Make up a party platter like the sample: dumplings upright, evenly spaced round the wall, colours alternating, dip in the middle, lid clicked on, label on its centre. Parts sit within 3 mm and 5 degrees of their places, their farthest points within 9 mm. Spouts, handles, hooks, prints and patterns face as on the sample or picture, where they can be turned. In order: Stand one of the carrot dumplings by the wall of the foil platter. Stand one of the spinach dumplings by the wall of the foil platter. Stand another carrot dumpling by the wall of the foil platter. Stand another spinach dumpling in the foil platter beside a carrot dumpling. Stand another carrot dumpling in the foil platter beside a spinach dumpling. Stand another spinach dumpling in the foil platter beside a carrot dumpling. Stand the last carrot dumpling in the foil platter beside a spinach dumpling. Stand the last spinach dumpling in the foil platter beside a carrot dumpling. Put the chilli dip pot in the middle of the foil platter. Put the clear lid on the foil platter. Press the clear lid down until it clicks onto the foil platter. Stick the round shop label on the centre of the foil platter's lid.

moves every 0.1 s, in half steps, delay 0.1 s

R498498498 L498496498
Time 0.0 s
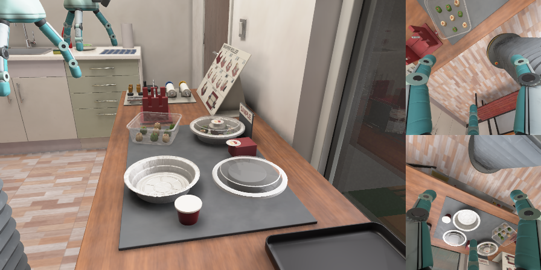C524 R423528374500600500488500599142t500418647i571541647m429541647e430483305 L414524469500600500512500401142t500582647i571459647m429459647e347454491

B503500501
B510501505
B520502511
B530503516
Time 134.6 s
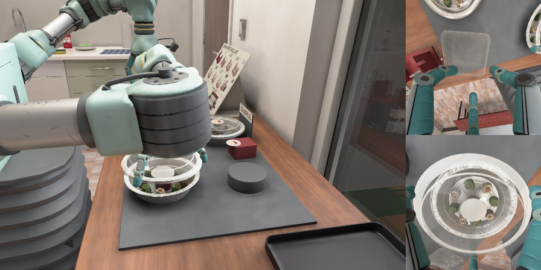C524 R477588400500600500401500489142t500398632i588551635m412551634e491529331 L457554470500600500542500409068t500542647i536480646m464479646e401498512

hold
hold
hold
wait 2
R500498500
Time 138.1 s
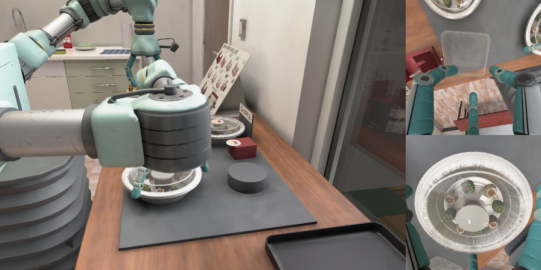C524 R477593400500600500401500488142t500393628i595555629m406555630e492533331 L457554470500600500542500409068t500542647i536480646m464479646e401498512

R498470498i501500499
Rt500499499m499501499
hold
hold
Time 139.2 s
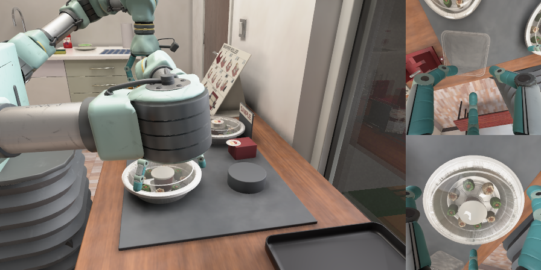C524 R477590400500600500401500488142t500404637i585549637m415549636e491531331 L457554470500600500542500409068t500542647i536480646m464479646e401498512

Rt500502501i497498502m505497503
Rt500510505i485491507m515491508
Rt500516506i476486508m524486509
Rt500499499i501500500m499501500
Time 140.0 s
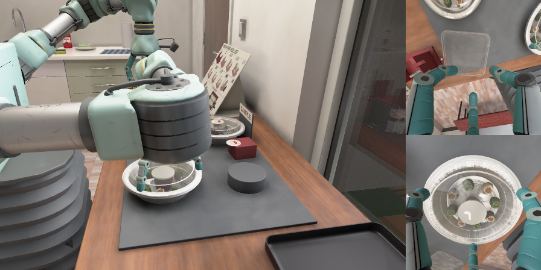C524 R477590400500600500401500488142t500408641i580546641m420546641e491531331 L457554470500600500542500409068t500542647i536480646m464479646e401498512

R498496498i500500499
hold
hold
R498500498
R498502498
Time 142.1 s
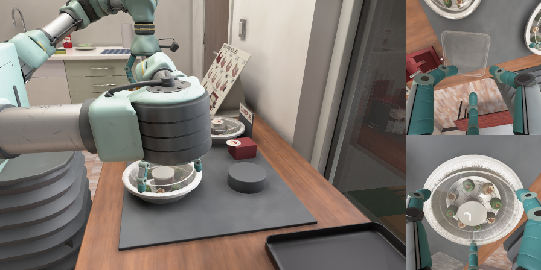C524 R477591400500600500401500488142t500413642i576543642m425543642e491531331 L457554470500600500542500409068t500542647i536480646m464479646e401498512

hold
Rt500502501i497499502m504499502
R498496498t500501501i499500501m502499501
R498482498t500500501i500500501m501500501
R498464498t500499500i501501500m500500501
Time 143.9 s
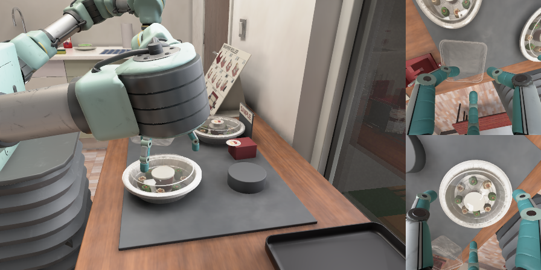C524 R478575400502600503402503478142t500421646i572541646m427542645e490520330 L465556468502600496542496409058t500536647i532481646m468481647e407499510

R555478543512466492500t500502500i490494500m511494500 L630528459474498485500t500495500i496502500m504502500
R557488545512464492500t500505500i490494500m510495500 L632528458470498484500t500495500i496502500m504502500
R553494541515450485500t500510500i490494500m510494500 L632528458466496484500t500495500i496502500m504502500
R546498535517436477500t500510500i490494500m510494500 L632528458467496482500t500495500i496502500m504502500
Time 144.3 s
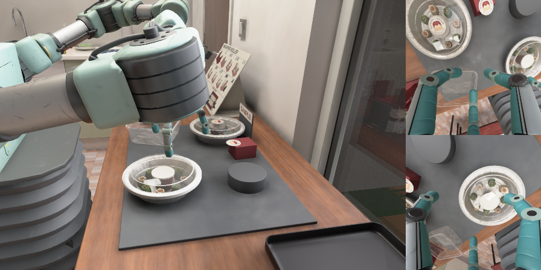C524 R487570407505599510409509460126t500424647i559534647m440535647e489517332 L487560461508598483542481411047t500530647i528484646m472484646e420506505

R541498530518422469500t500509500i490494500m510494500 L632526458467496482500t500495500i496502500m504502500
R539498530519418465500t500508500i490494500m510494500 L632526458469498482500t500495500i496502500m504503500
R539498530518416461500t500508500i490494500m510494500 L632528458474498485500t500495500i496502500m504503500
R541500532516416458500t500509500i490494500m510494500 L630534459480498488500t500495500i496502500m504503500
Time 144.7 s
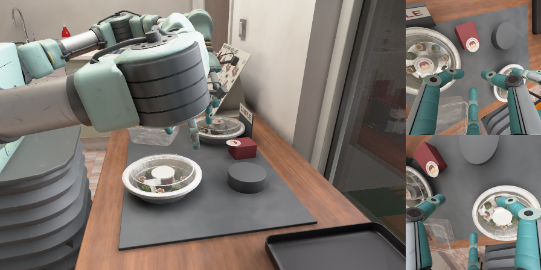C524 R496570415514596526440529426097t500437647i546526647m453527647e490519329 L513566453518591462540458419035t500523647i523486646m477487646e437519495

R541500530513416454500t500509500i490494500m510494500 L611550464485498491500t500495500i496502500m504502500
R541500530511418451500t500510500i489494500m510494500 L587566472489498492500t500495500i496503500m504502500
R539498532510422447500t500509500i489494500m510494500 L550566481491498494500t500495500i496503500m504502500
R540498534508426447500t500509500i489494500m511494500 L524554492t500495500i496503500m504502500
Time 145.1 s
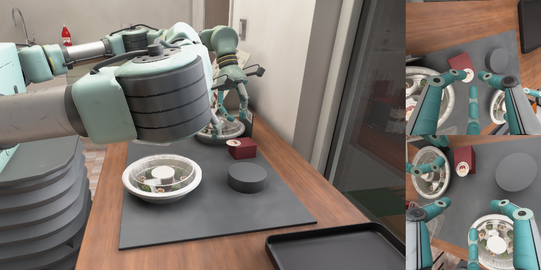C524 R503570420521589540484543411075t500447647i536520647m463521647e490522326 L531573447522587455539450423026t500518647i519489646m481489647e447526483

R544498537507438452500t500511500i489494500m511494500 L505530497496500497500t500495500i496502500m504502500
R549500542503452460500t500512500i489494500m511494500 L498512500498500498500t500495500i496502500m504502500
R555504545504464466500t500512500i495497500m509495500 Lt500495500i496502500m504503500
R555512545502470470500t500513500i495497500m505497500 L496498499t500495500i496502500m504503500
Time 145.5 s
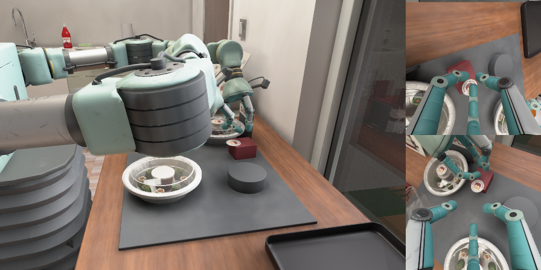C524 R510570426528580553530545416048t500460647i523513647m476514647e490525325 L534580446524585453539447424015t500512647i515491647m485491647e449532480

R548530539503472472500t500513500m503498500 Lt500495500i496503500m504503500
R537546531501474474500t500507499i498499499m502499499 Lt500495500i496503500m505502500
R521552518502478478500t500506498i490494496m510494496 Li496503500m505502500
R511546508501484482500t500504500i499500500m501499500 Li495502500m505503500
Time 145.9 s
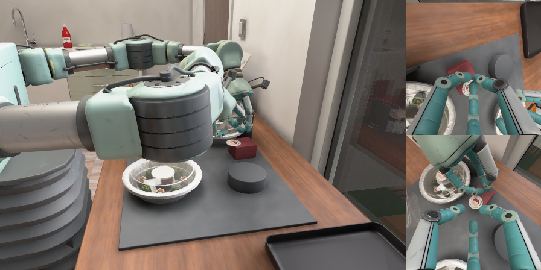C524 R520576434531574559554538424030t500475647i518511647m481511647e491532330 L534581446524585453538447424003t500506647i510494647m490494647e449532480

R502528500t500506499i494496498m506497498 Li495503500m505503500
Rt500511496i489494494m511494494 Li494503499m505503499
R498500500500498498500t500501500i501500500m499500500 Lt500495497i494503496m506504496
R496498499i506504502m494503502 Lt500495497i495503496m506504496
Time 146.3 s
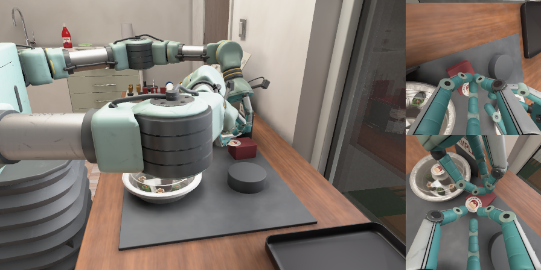C524 R521581435532572561560535428015t500481645i512507644m488507644e492535329 L534581446524585453538447424000t500506648i508495648m492495648e449532480

Rt500495503 Li495503496
Lt500495498m506504497
hold
Rm499501501 L494498499
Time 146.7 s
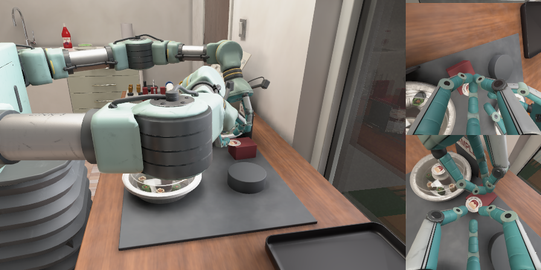C524 R521581435532572561560535428025t500479647i517510646m483510646e492535329 L534581446524585453539447424000t500506647i507495647m493496648e449532480

L492498499m506503496
L492498500
Lt500496497
Lm505503497
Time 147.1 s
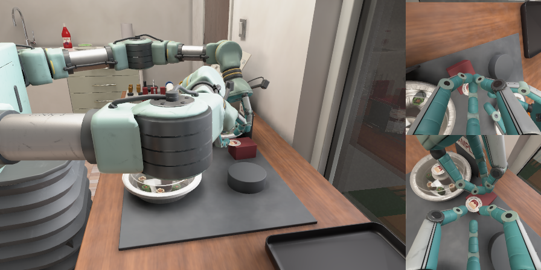C524 R521581435532572561560535428026t500479647i518511646m482511647e492535329 L534581446524585453539447424000t500505647i507495647m493495647e448532481

Li495503497
Lt500496498
hold
R500504502
R502516509 Lt500496498
R505532515
R508544520
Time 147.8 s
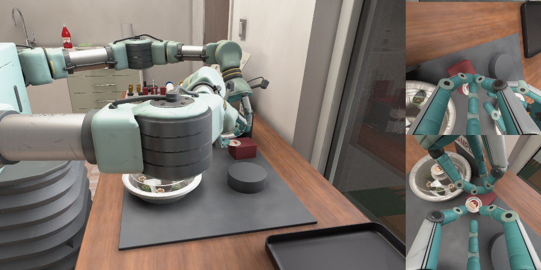C524 R521582435532572561560535428026t500479647i518511646m482511647e492536330 L534581446524585453539447424000t500506647i507495647m493495647e448532481

R510544522
R512530525
R509516518 Lt500497498i496502498
R504504511 Lm505502497
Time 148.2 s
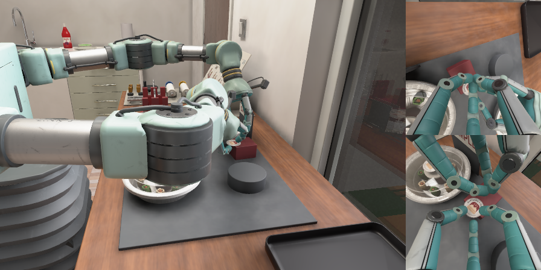C524 R523589439532572561560535428026t500479647i518511646m482511647e492540334 L534581446524585453539447424000t500506647i507495647m493495647e448532481

hold
hold
hold
Rt500505500i497498501m505497500 L496508497
R496496497 L496520497
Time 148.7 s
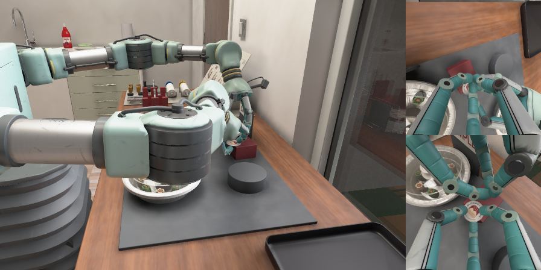C524 R524590441532572561560535428026t500479647i518511646m482511647e492541335 L534581446524585453538447424000t500506646i507495647m493495647e448532481

Rt500505500i496498500 L496532497
R497496495t500505500i495497500m505497500 L496536497
R497496495t500505500i495497500m505497500 L496536497
R497496495t500505500m505497500 L496532497
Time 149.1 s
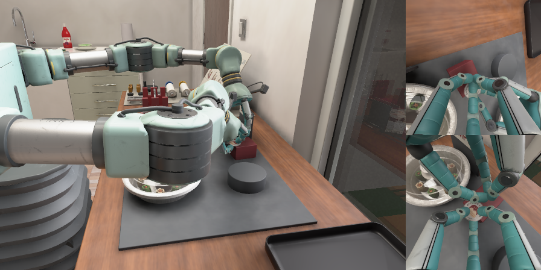C524 R524590440532572561560535428014t500485647i513508647m487507647e492541335 L534586446524585453539447424000t500506646i507495647m493495647e449536481

Rt500505500i495497500m506497500 L496528497
R496496497t500505500i495497500m501499499 L496524497m504502498
Rt500501500i495497500 L496530497
Ri494497499 L498534498t500496498
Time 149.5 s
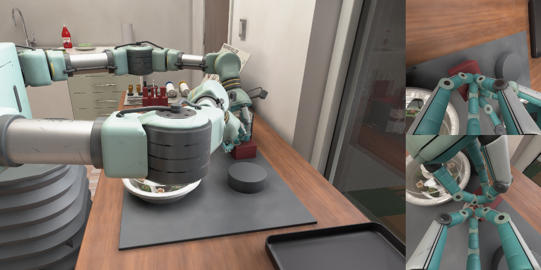C524 R523589440532572561560535428005t500490647i509505648m490507648e492541335 L534589446525584453538446425000t500507647i507498646m493498646e449537481

Rt500509495i489494493m513492493 L499534496i496499499m504499499
Rt500515492i483491488m521488488
Rt500514493i485492489m519489489 Lt500495497i497497499
Rt500514492i483493488m517488488 Li497496500m504496500
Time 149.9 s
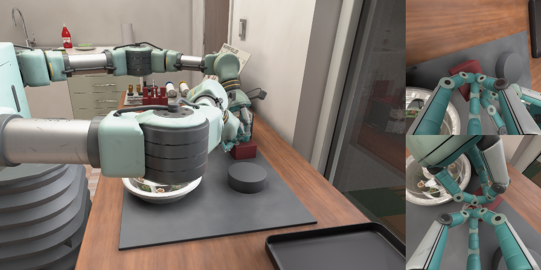C524 R523589440532572562560535428000t500492646i506501646m493505646e492541335 L533590447526584452538446425000t500509647i507500645m493500645e449538481

R502498498t500517490i480492485m519486485 Li497496500
R502492498t500519488i478490482m522484482
R502486498t500521487i475488480m524483480 Lt500495498m503496500
R500484498t500518489i478490483m520485483
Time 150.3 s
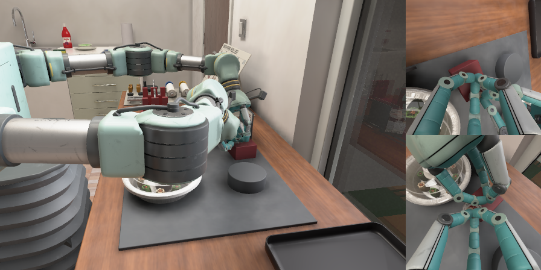C524 R523589440532572562560535428000t500493646i506501646m496505645e492541335 L534590447525584452538446425000t500509647i507500644m493500644e449538481

R500480498t500516490i480491485m517486486 Lt500496498
R500478498 Li498495501m504495501
R500478498
R500480498t500515491i481493487
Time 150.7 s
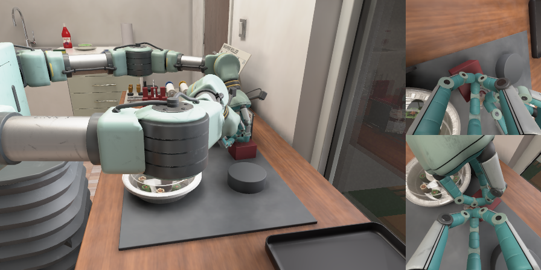C524 R523585440532572561560535428000t500494646i506499644m496504645e492538335 L534590447525584452538446425000t500509647i507500644m492500644e449538481

Lm503495501
R500492498 Lt500496498
Li498494501
hold
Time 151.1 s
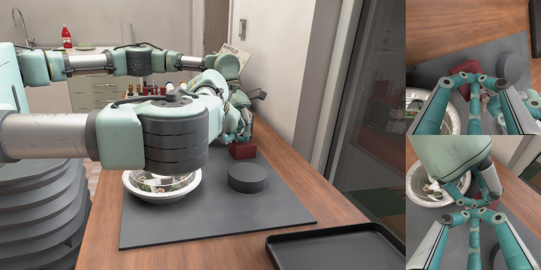C524 R523584440532572561560534428000t500493646i506499644m498504645e492537334 L534590447525584452538446425000t500509647i507500644m492500644e449538481

Rm514486487
Lt500497498
Ri480494487m513486488
hold
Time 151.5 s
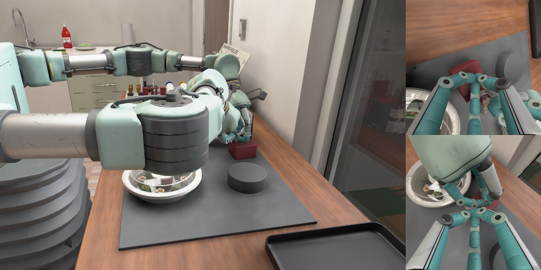C524 R523583440532572561560535428000t500493646i506498644m499504644e492537334 L534590447525584452538446425000t500509646i507500644m492500643e449538481

R504502499m512486488 Lm503494501
hold
hold
Ri480494487m511486489
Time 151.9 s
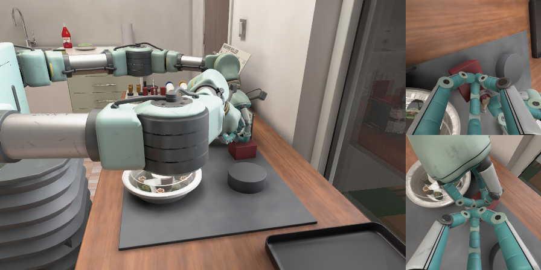C524 R523584440532572561560535428000t500493646i506498644m499504644e492538334 L534590447525584452538446425001t500510646i507500643m492500643e449538481

Li499493501
hold
hold
hold
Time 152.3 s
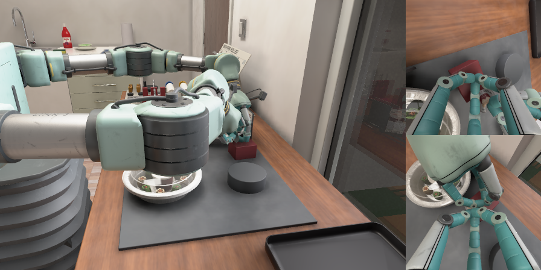C524 R524584440532572561560535428000t500493646i506498644m499504644e492538334 L534590446525584452538446425000t500510646i508500643m493500643e449538481

Lt500497499m502494502
hold
hold
hold
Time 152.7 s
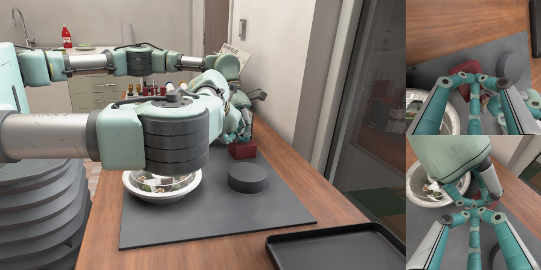C524 R524584440532572561560535428000t500493646i506498644m500504644e492538334 L534590446525584452538446425000t500510646i508500643m493500643e449538481

Lt500498498
hold
hold
hold
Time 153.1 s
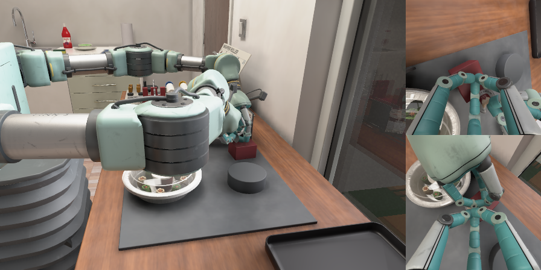C524 R524584440532572561560535428000t500493646i506497644m500503644e492538334 L534590446525584452538446425001t500510645i508500642m493500643e449538481

Lm501493502
hold
hold
hold
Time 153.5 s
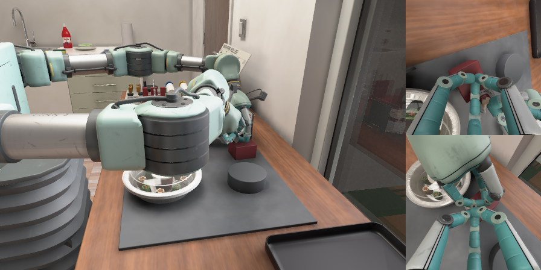C524 R524584440532572561560535428000t500493646i507497644m500503644e492538334 L534590446525584452538446425001t500510645i508500642m493500642e449538481

Rt500516490
hold
hold
Rm510486490
